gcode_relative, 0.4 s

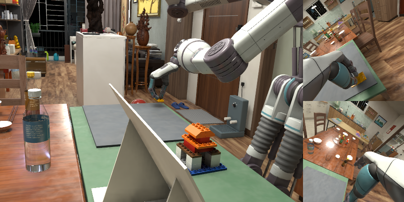R 640 -187 513, 0 0 -100, 100 0 0, 119, tips 21 -14 152, 30 130 154, 6 130 155. L 470 -300 64, -1 0 -100, -99 -15 1, 3, tips 21 -47 154, 34 -69 154, 9 -72 155. Camera 779 1088 398, -19 -95 -25, -98 18 5

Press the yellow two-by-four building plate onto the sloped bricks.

T1 G91 G1 X0.1 Y0.0 Z0.0
T2 G91 G1 X0.2 Y2.2 Z2.0 A0.0 B0.0 C0.0 S0.0
